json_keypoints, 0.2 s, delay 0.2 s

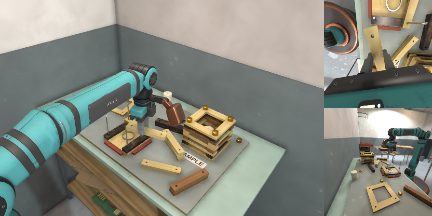R 511 137 183, 0 -1 -100, 92 40 0, 28. Base. Camera 43 -439 789, 58 59 -57, 73 -69 2
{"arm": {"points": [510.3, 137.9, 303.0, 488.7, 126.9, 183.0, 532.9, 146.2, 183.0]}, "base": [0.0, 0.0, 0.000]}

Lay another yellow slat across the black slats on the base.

{"arm": {"points": [490.5, 239.9, 319.8, 469.0, 235.1, 199.9, 510.6, 243.9, 199.6]}, "base": [-0.1, 0.0, 0.000]}
